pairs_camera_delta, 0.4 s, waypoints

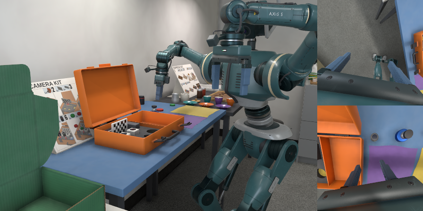R 2 -48 1490, -11 96 24, 20 -21 96, 56. L 203 -51 804, -1 98 21, -46 -19 87, 110. Base. Camera 417, 1 -98 -21

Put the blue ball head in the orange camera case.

R: position x=-31 y=-34 z=+101 rotation rx=+7.9 ry=-24.1 rz=-5.0 | L: position x=+0 y=+0 z=+0 | base forward=+0 left=+0 turn_left=+0.0
